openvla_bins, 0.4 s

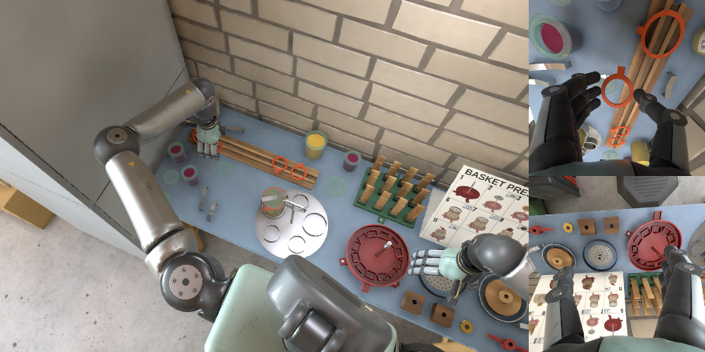R 453 251 1004, 1 42 91, -92 -35 17, 126, tips 0 -75 145, 23 74 147, 0 74 147, -23 74 147. L -171 -102 1342, 1 42 91, 25 -88 40, 47, tips 0 34 145, 23 -32 146, 0 -31 146, -23 -32 147. Base. Camera 1291, -1 -41 -91

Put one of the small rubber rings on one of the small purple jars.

128 130 127 128 128 128 255 128 128 128 128 128 128 128 128 128 128 128 128 128 129 126 128 128 128 93 128 128 128 128 128 128 128 128 128 128 128 128 108 106 157
